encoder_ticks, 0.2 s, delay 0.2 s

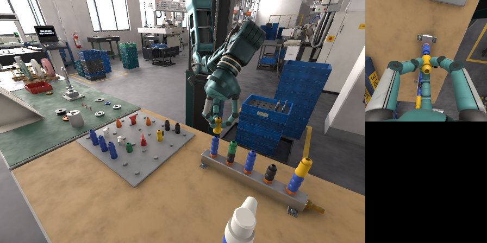R joints -46 12 110 -41 -107 -120, 381 211 171, 0 0 -100, -85 53 0, 16, tips 0 -15 152, 15 9 152, -14 8 152. Torso joints 842. Base. Camera 815 308 438, -76 -38 -52, -45 89 -1
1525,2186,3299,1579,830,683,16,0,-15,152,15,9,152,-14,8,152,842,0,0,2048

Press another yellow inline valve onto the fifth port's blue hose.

1528,2188,3259,1575,830,733,1,0,2,143,-7,-4,138,8,-4,139,842,0,0,2048
